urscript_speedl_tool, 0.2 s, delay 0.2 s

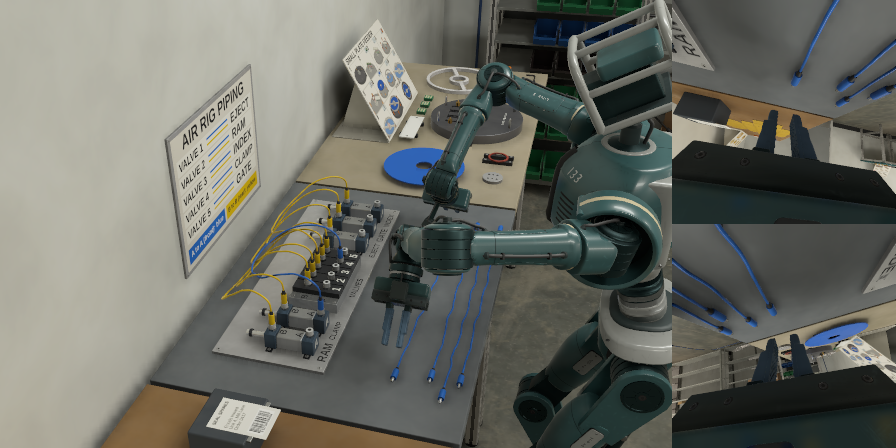R 271 1046 1789, 24 69 68, -92 -5 38, 19. L 88 1045 1263, -22 70 -68, 96 1 -29, 19. Base. Camera 1129, -1 52 85, 100 2 0

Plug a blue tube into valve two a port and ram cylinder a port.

speedl(in_tool([0.044, -0.012, 0.050, -0.03, -0.02, -0.03]), a=5) # right
rq_move(212) # right
speedl(in_tool([0.050, 0.004, 0.047, -0.01, -0.02, 0.05]), a=5) # left
rq_move(212) # left
set_base([0.000, 0.000, 0.00])
